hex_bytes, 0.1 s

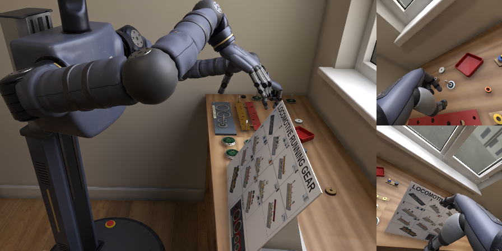R 150 329 773, 0 100 0, 95 0 -30, 96, tips 15 -12 123, 21 106 124, 4 106 125, -13 107 122, -28 104 102. L 351 563 1183, 1 100 0, -97 1 -26, 11, tips 15 -28 124, 15 -65 126, 7 -44 74, -10 -40 66, -22 -40 59. Base. Camera 1418, 0 49 87, 100 -1 0

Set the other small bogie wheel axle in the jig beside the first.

80080080080080080000080080080080080080080080080080080080080080080082F73982A7F37F3776E36800800800800800800800800800800800800800800800800800800
